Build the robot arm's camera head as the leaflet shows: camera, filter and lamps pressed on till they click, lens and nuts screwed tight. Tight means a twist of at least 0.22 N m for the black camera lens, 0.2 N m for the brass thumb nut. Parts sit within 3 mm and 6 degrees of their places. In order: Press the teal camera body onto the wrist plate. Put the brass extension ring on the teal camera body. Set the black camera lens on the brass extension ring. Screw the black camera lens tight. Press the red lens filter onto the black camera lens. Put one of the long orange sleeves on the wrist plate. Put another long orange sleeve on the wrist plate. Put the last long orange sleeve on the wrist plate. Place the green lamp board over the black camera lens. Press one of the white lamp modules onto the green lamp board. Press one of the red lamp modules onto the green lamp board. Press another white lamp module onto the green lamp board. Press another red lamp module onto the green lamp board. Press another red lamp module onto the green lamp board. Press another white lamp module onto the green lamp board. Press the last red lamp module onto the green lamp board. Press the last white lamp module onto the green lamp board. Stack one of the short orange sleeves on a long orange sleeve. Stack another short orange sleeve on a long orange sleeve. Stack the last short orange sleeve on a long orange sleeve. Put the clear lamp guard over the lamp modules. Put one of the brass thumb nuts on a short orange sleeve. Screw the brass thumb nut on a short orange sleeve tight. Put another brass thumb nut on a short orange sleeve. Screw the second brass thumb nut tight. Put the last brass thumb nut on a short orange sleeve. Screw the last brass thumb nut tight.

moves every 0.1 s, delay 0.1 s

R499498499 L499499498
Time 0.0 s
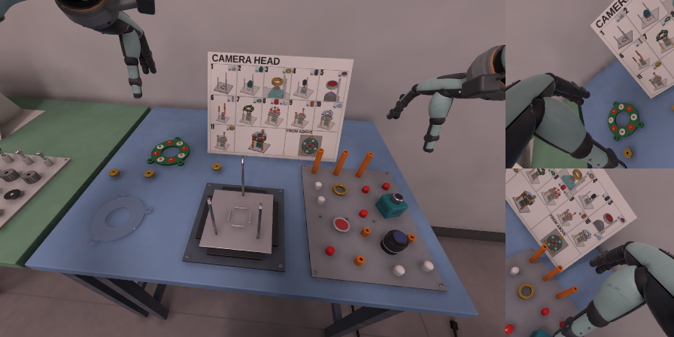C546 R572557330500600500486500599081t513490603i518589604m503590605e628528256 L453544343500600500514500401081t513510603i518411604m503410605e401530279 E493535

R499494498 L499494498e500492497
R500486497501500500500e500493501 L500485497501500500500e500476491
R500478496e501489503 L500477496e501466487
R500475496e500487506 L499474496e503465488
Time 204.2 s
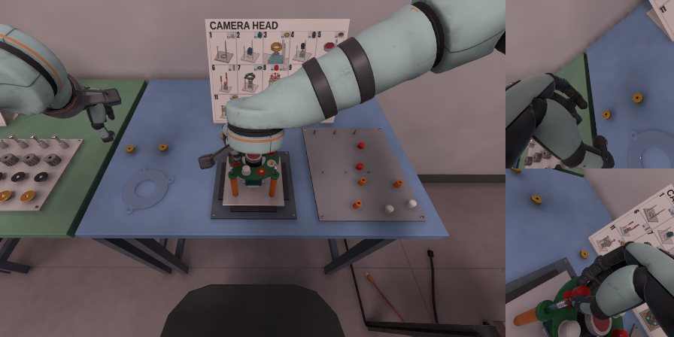C555 R491596324500600500466500594011t513527605i520550605m506552605e565518303 L430580328500600500535500406025t513487591i513434591m505464563e376529262 E500548

hold
R502498499
R503498499
hold
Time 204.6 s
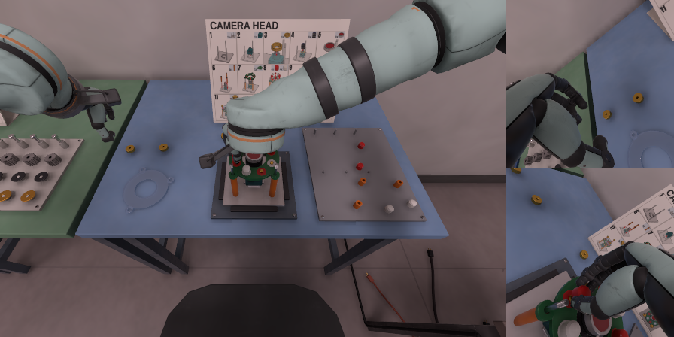C555 R491596324500600500466500594011t513527605i520550605m506552605e566518303 L430580328501600500535500406025t513487591i513434591m505464563e377529262 E500548

R502499499
hold
hold
R500501498500500498500
R499503497501500497500
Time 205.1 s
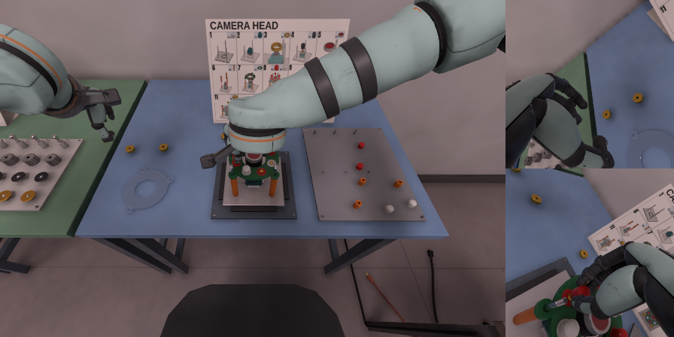C555 R491596324500600500466500594011t513527605i520550605m506552605e566518303 L430580328501600500535500406025t513487591i513434591m505464563e377529262 E500548

R499504497
R500504498
hold
R502500499
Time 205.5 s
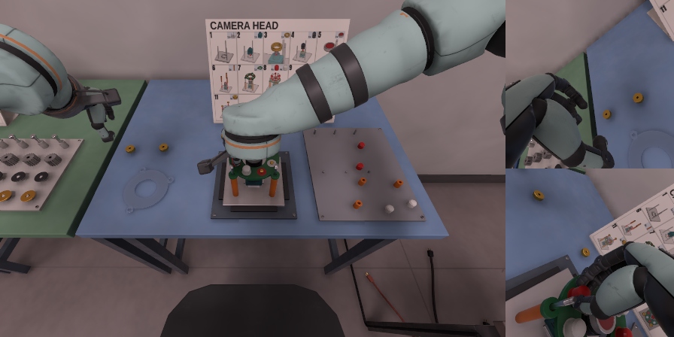C555 R491599324502600501466500594011t513527605i520550605m506552605e564519304 L430580328501600500535500406025t513487591i513434591m505464563e377529262 E500548

hold
hold
hold
R501500499
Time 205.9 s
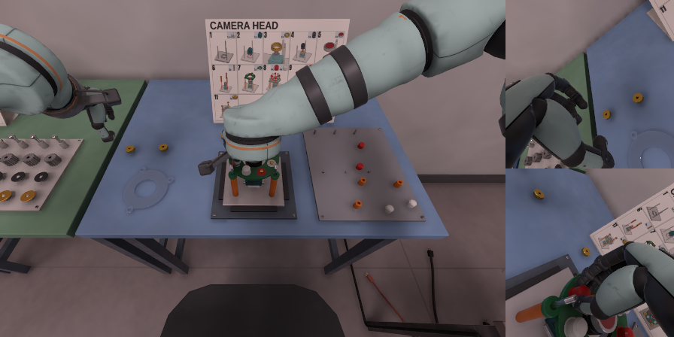C555 R491599324502600501466500594011t513527605i520550605m506552605e564519304 L430580328501600500535500406025t513487591i513434591m505464563e377529262 E500548

R501501499
R501501499
R501501499
R501501499
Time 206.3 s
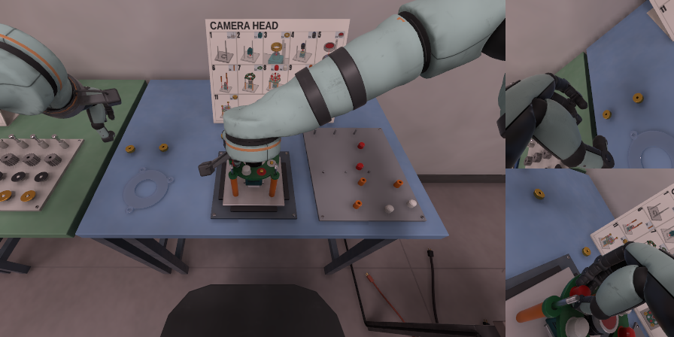C555 R491600324502600501466500594011t513527605i520549605m506552605e563519304 L430580328501600500535500406025t513487591i513434591m505464563e377529262 E500548

Rt501510497i499496499
Rt501511497m499494498
Rt501509498m500495499
Rt500503499i500499499m500498499
Rt500499500i500501500m500501500
Rt500498500i500502500
Rt500498500i500502500m500502500
Rt500498500i500503500m500503500
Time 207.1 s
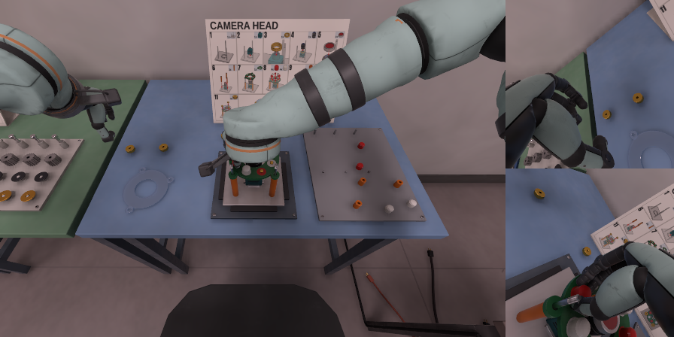C555 R491600324502600501466500594014t513525605i520551605m505553605e563519304 L430580328501600500535500406025t513487591i513434591m505464563e377529262 E500548

Rt500495500i500506500m500506500
Rt500496500i500506500m500504500
hold
hold
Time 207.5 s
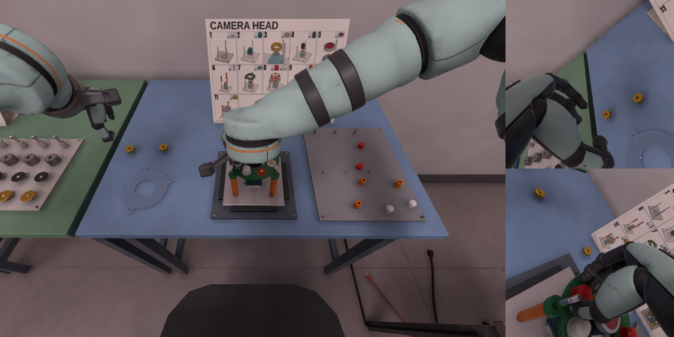C555 R491600324502600501466500594024t512521605i520557605m505558605e563520304 L430580328501600500535500406025t513487591i513434591m505464563e377529262 E500548

hold
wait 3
R501487499
R504476500500501500500
R520477502500505500500
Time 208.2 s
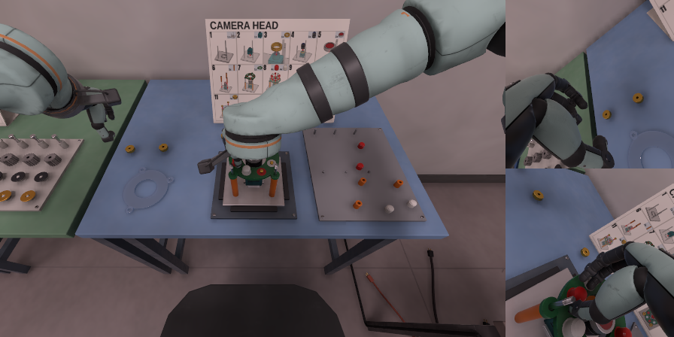C555 R491597324502600501467500594025t512521605i520558605m505558605e564518303 L430580328501600500535500406025t513487591i513434591m505464563e377529262 E500548

R537483505500510501500t500498500i500502500m500502500
R547489508500513502500t500497500i500503500m500503500
R552496509500515501500
R552503508499515500500
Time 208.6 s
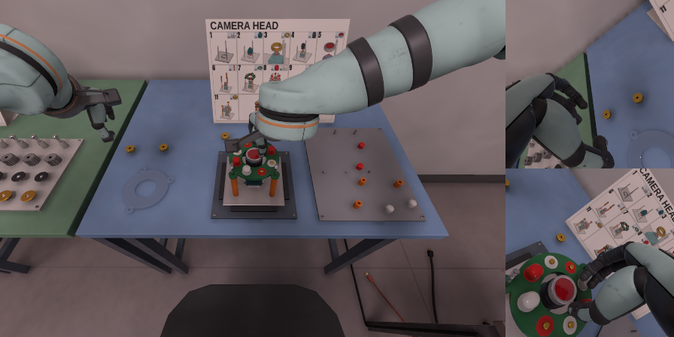C555 R507591327500600501481500598028t512519605i520560605m505560605e576513299 L430580328501600500535500406025t513487591i513434591m505464563e377529262 E500548

R551508508499515500500
R549513508500515500500
R548518507500515499500
R547520507500515499500
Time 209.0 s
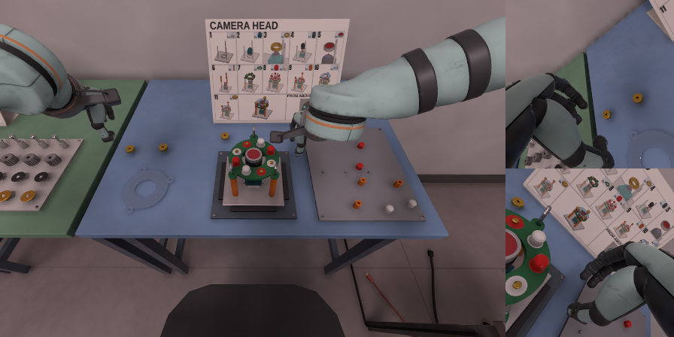C555 R529596331499600500504500600030t512518605i520561605m505561605e591515294 L430580328501600500535500406025t513487591i513434591m505464563e376529262 E500548

R546521507500515500500
R546521507500515500500
R547521507500515499500
R547521507501515499500
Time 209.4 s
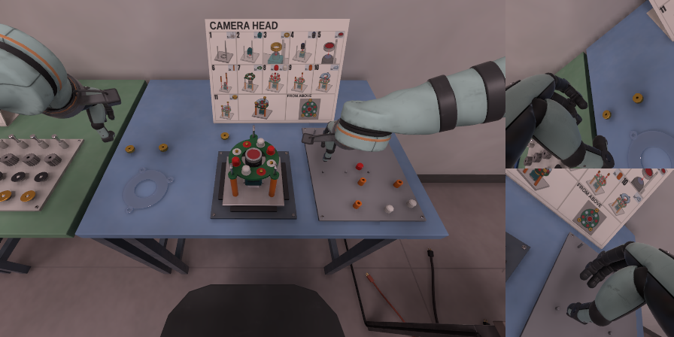C555 R549605335499600499527501596030t512518605i520561605m505561605e602521291 L430580328501600500535500406025t513487591i513434591m505464563e376529262 E500548

R546521507501515499500
R545521508500514499500e512511494
R544520507500514500500
R536516505500512500500
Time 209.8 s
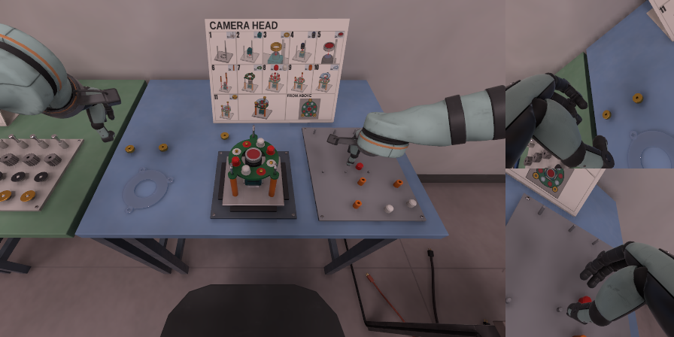C555 R569615339500600499547501588030t512518605i520561605m505561605e609526287 L429580328500600500535500406025t513487591i513434591m505464563e376529262 E500548

R526511503500508499500
R514505501501504499500
R504500500
hold
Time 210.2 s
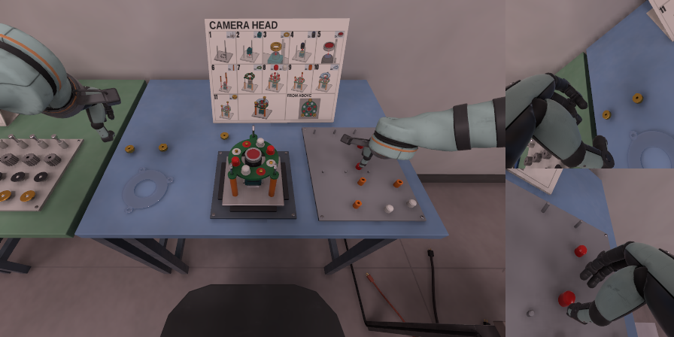C555 R578620340500600500556500583030t512518605i520561605m505561605e612530285 L429580328500600500535500406025t513487591i513434591m505464563e376529262 E500548

hold
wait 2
R499498499
hold
R499499499
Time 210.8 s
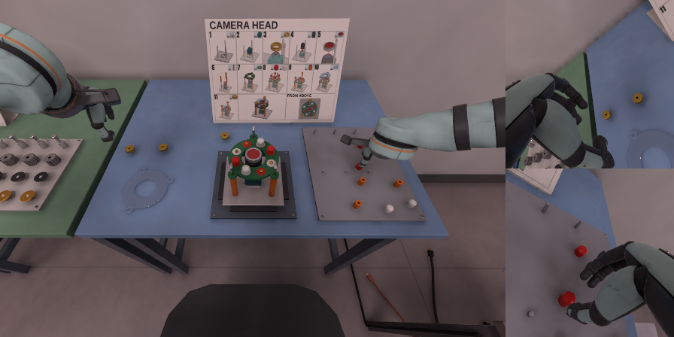C555 R578620340500600500556500583030t512518605i520561605m505561605e612530285 L429580328500600500535500406025t513487591i513434591m505464563e376529262 E500548

hold
hold
R501506499500501500500
R501513499
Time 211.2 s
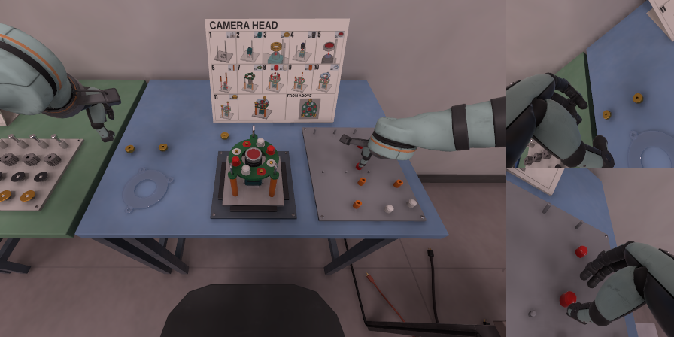C555 R578620340500600500556500583030t512518605i520561605m505561605e612530285 L430580328500600500535500406025t513487591i513434591m505464563e376529262 E500548

R501514500
R501511500500500501500
R500505499
R500500498
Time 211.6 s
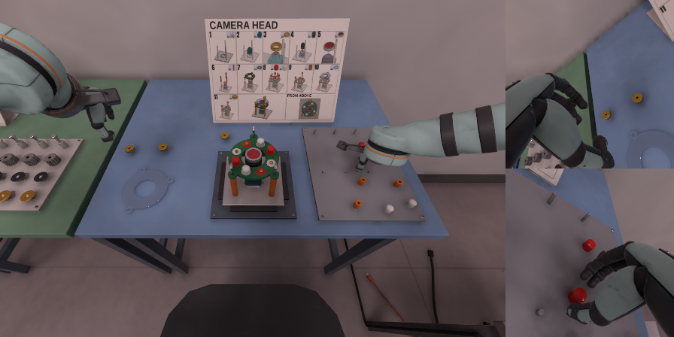C555 R578626341500600500557500582030t512518605i520561605m505561605e611534287 L429580328500600500535500406025t513487591i513434591m505464563e376529262 E500548

hold
Rt500506500i500496500m500495500
hold
Rt500506500i500496500m500495500
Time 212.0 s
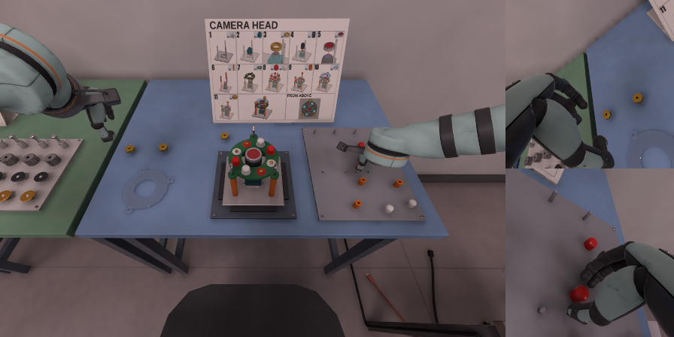C555 R578626340499600500557501582029t512519605i520560605m505560605e611534287 L429580328500600500535500406025t513487591i513434591m505464563e376529262 E500548

Rt500505500i500496500m500494500
Rt500505500i500496500m500494500
Rt500505500i500496500m500494500
Rt500501500i500496501m500499500
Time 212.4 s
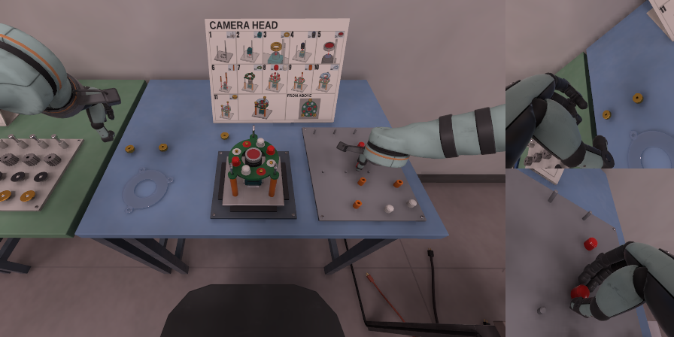C555 R578626340499600500557501582016t513525605i520555605m505553606e611534287 L429580328500600500535500406025t513487591i513434591m505464563e376529262 E500548

Ri500496500
Ri500495500
Ri500495499
R500499499t501507498i499498499m500496498
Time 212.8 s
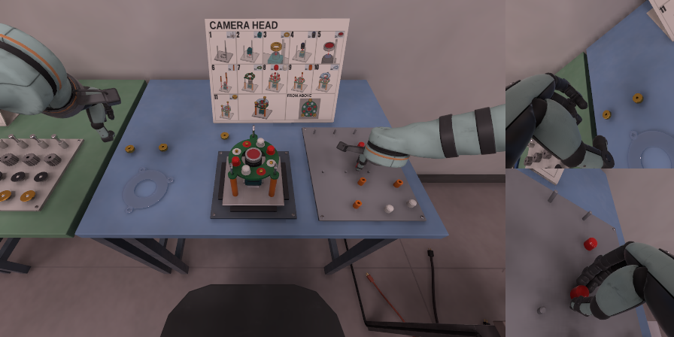C555 R578626340499600500557501582014t512525605i520551606m506552606e611534287 L429580328500600500535500406025t513487591i513434591m505464563e376529262 E500548

Rt501512497i499497499m500494498
Rt501509497i499498499m500496498
Rt501509498i499496499
Rm499496498
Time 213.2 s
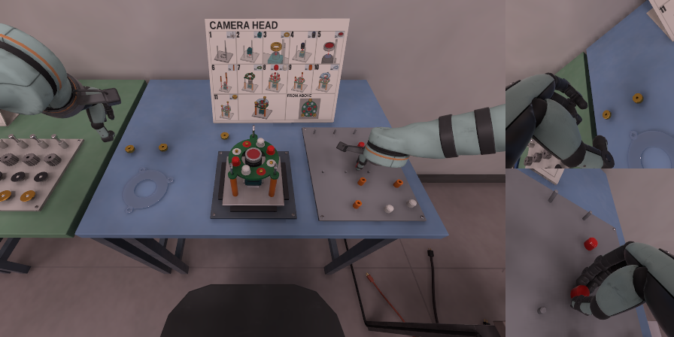C555 R578626340499600500557501582011t513527605i520550606m506551605e611534287 L429580328500600500535500406025t513487591i513434591m505464563e376529262 E500548

Rt501509498
hold
Rt501510497m500495498
Ri499495498
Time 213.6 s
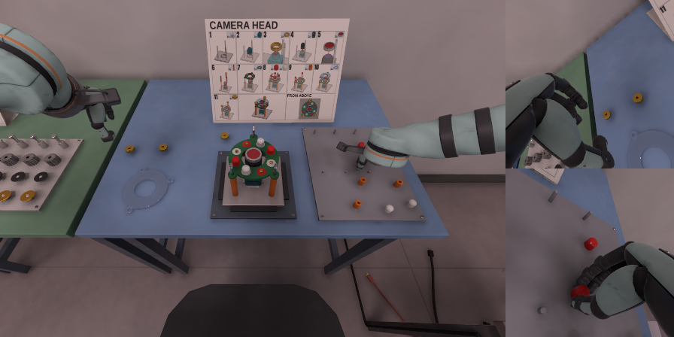C555 R578626340499600500557501582011t513527605i520550606m505551605e611534287 L429580328500600500535500406025t513487591i513434591m505464563e376529262 E500548

R500494499
R500485499
R493477497
R480472493t501510497
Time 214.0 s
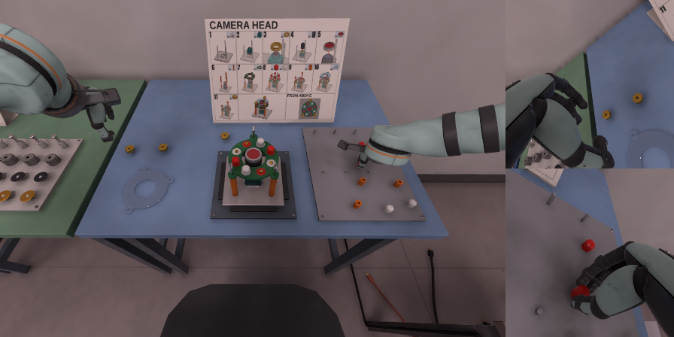C555 R578624340499600500557501582011t513527605i520550605m505551605e612532286 L429580328500600500535500406025t513487591i513434591m505464563e376529262 E500548

R467470489
R459471488t501512496i499494498m500494498
R456473487
R455473486
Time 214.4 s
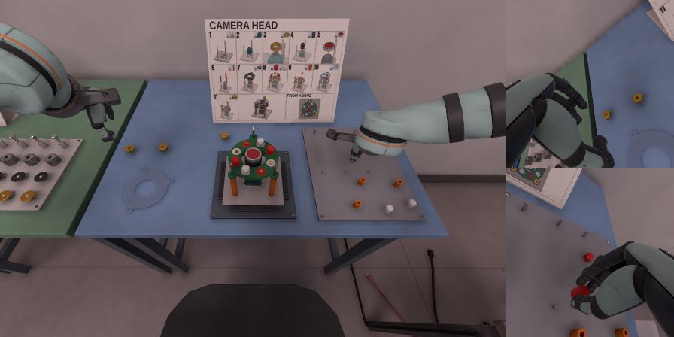C555 R566612337499600500557500582011t513527605i520550605m505551605e607525288 L429580328500600500535500406025t513487591i513434591m505464563e376529262 E500548

R456473485
R457472485500501500500
R456472485
R456473486
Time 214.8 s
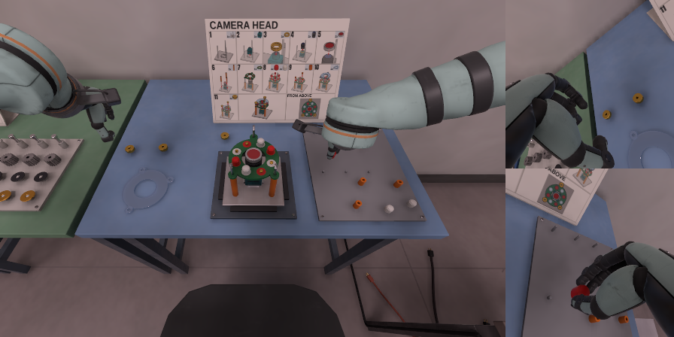C555 R546600330500600500557500582011t513528604i520550605m506551605e595518294 L430580328500600500535500406025t513487591i513434591m505464563e376529262 E500548

R456473486
R457473486
R457475486
R456477485
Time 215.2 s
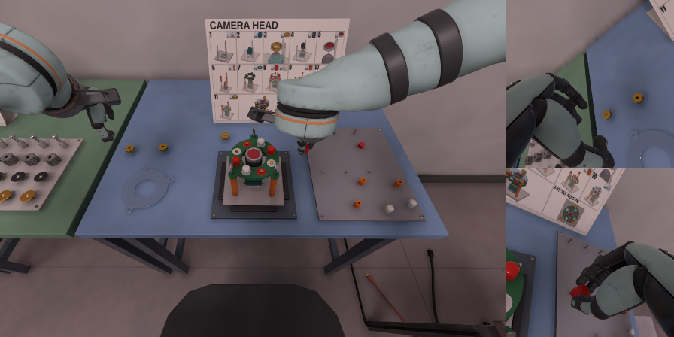C555 R527588324500600500558500582011t513528604i520550605m506551605e579510297 L430580328500600500535500406025t513487591i513434591m505464563e377529262 E500548

R459492486
R466515488
R477529492
R490530496
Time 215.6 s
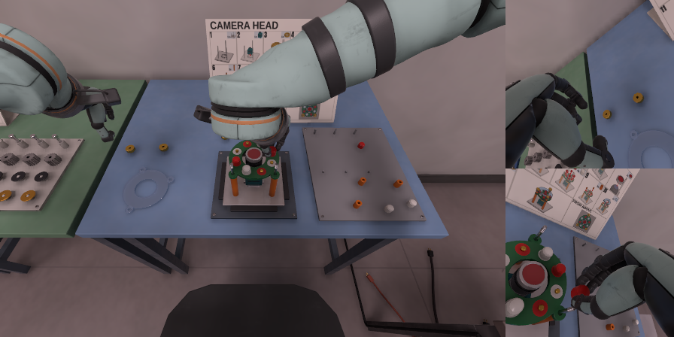C555 R509587319500600500558500582011t513528604i520550605m506551605e561509299 L430580328500600500535500406025t513487591i513434591m505464563e377529263 E500548

R499521498500500501500
R502508499
hold
hold
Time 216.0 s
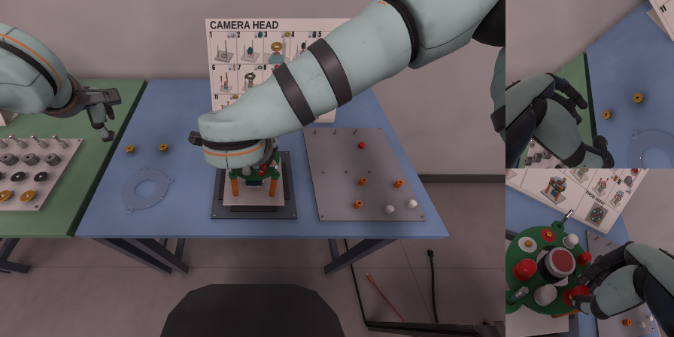C555 R506596317500600500558500582011t513528604i520550605m506551605e556515302 L430580328500600500535500406025t513487591i513434591m505464563e377529262 E500548

hold
hold
hold
R503499500
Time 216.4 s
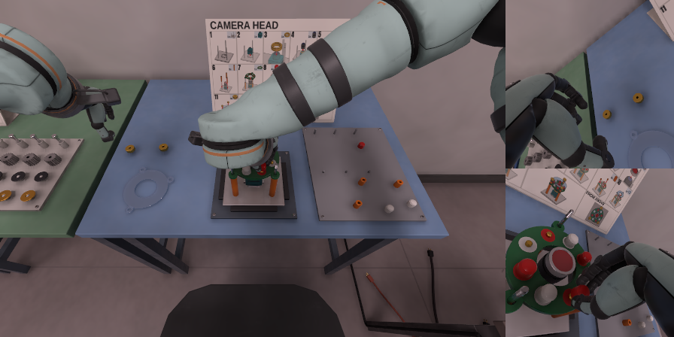C555 R506596318500600500558500582011t513528604i520550605m506551605e557515302 L430580328501600500535500406025t513487591i513434591m505464563e377529262 E500548

hold
hold
hold
R499500498500500498500
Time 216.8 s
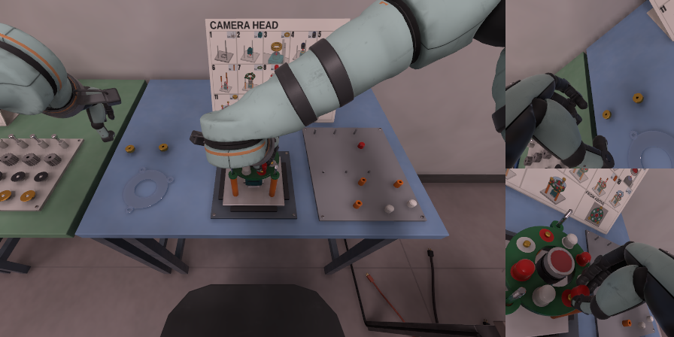C555 R506596318500600500558500582011t513528604i520550605m506551605e557515302 L430580328501600500535500406025t513487591i513434591m505464563e377529262 E500548

R498503498500500497500
R499505498
R501505498
R501502499t500511496m499493497
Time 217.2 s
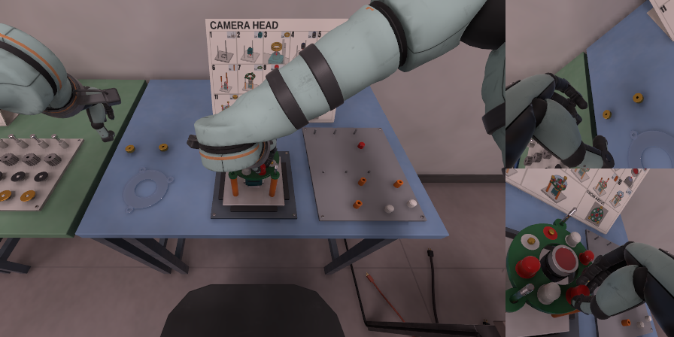C555 R506598318502600500558499582011t513528604i520550605m506551605e554516302 L430580328501600500535500406025t513487591i513434591m505464563e377529262 E500548

hold
hold
hold
hold
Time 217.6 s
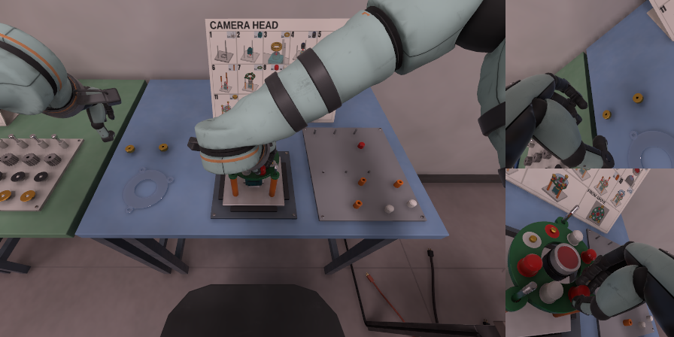C555 R505599318502600500558499582011t512527604i520550605m505551605e554516302 L430580328501600500535500406025t513487591i513434591m505464563e377529262 E500548

hold
hold
R501499498
hold
hold
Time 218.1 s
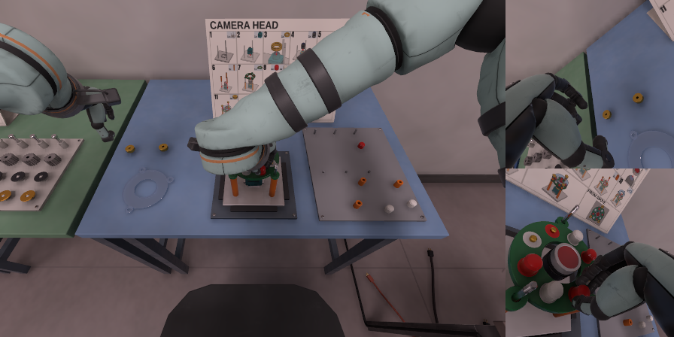C555 R505599317502600500558499582011t512528604i520550605m505551605e554516302 L430580328501600500535500406025t513487591i513434591m505464563e377529262 E500548

R501500498
R501501498
R501501498
R501501498
